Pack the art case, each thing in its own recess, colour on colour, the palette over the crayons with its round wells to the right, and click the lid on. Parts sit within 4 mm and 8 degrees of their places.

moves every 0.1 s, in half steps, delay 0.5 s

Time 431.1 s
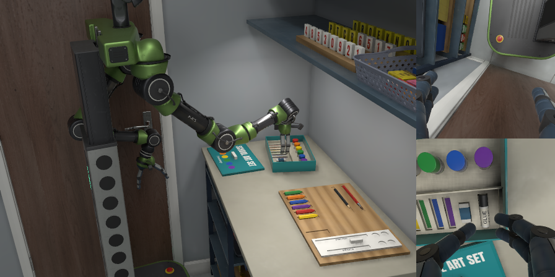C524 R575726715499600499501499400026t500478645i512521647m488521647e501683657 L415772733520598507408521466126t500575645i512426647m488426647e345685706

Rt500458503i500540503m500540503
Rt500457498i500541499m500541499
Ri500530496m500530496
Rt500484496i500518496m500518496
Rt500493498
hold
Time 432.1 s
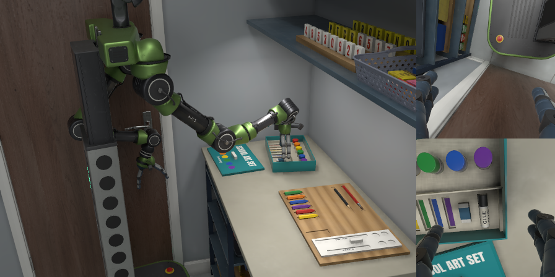C524 R575726715499600499501499400124t500428647i512570648m488570648e501683657 L415772733520598507408521466126t500575645i512426647m488426647e345685706

R506484395498496500500t500511499i500489499m500490499
R508488365496496499500t500511499i500489499m500490499
R510492345494494499500t500511500i500489500m500490500
R511496333495494497500t500512497i500487497m500488499
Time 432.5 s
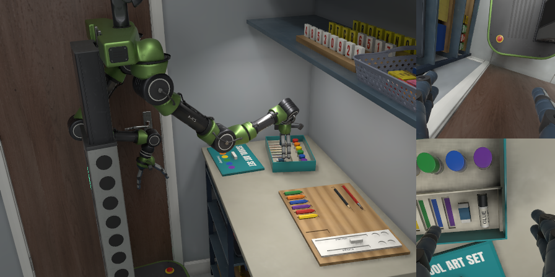C524 R576726714499600499501499400122t500430646i512568647m488569647e501683657 L415772733520598507408521466126t500575645i512426647m488426647e345685706

R510498328493492496500t500513493i500487493m500488495
R508500326493492494500t500513488i500487488m500488491
R508498326491492492500t500513487i500488487m500487485
R508500328492492490500t500512490i500489490m500489488
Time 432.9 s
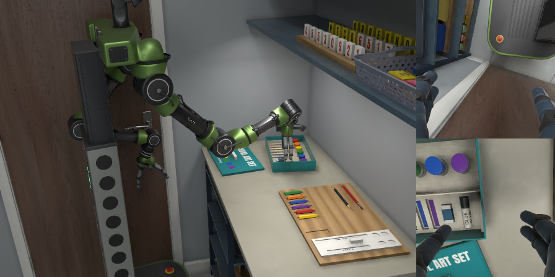C524 R577723702500600499502499400093t500445645i512554646m488555647e500686651 L415772733520598507408521466126t500575645i512426647m488426647e345685706

R510500328492490488500t500511495i500490495m500489493
R510500328490492488500t500509498i500491498m500490497
R510502328490492488500i500490500m500488500
R509512330489494492500t500505500i500495500m500495500
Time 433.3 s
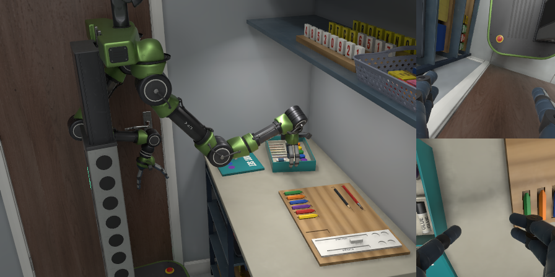C524 R578723676502600496506496400062t500460639i512538640m488540642e498690640 L415772733520598507408521466126t500575645i512426647m488426647e345685706

R508524336489494496500t500505500i500495500m500495500
R508540365491494504500t500501500i500499500m500499500
R505554399493496513500t500503498i500497499m500497499
R505556440496498518500t500502499i500499499m500499499
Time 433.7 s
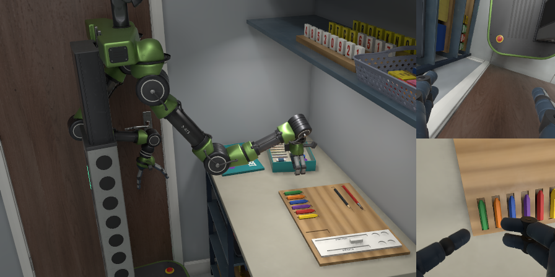C524 R580723650508599493510492401035t500474630i512525631m488527631e496693630 L415772733520598507408521466126t500575645i512426647m488426647e345685706

R500552469496500518500t500504498i500497499m500497499
R501534488t500506498i500496499m500496499
R498518498499500506500t500500501i500500501m500499500
Rt500501500i500498500m500498500
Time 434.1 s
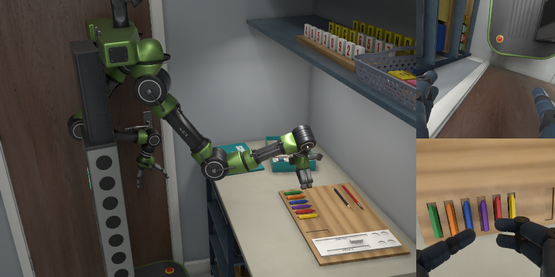C524 R582726625512599488513486402023t500479630i512519630m488520631e495694621 L415772733520598507408521466126t500575645i512426647m488426647e345685706

Rt500497502i500502501m500501501
hold
R498498500
R498500500
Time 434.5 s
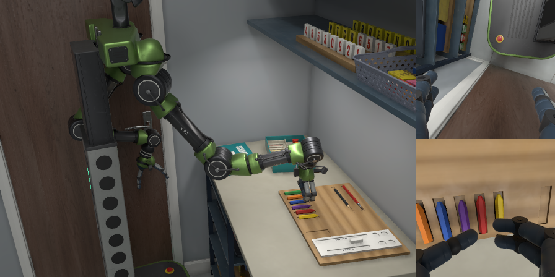C524 R582735617503599486515486402017t500483628i512516630m488517630e499691618 L415772733520598507408521466126t500575645i512426647m488426647e345685706

R498512500
R498528502
R498548502500502500500
R498560502
R498560502
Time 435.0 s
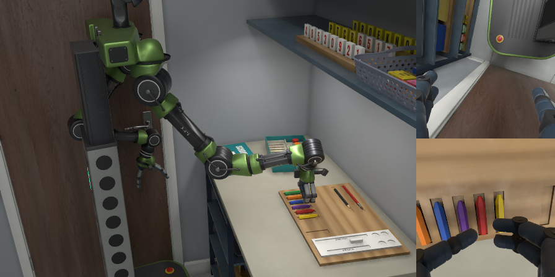C524 R582735617502599486515486402019t500481629i512517630m488517631e499690618 L415772733520598507408521466126t500575645i512426647m488426647e345685706

R498552502
R498536502
R498524502
hold
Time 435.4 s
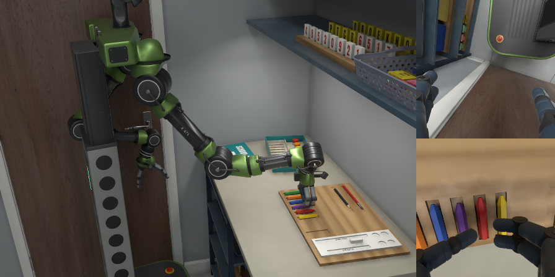C524 R582740617502599486515486402019t500481629i512517630m488517631e499691618 L415772733520598507408521466126t500575645i512426647m488426647e345685706

R496508499
hold
Rt500499502
hold
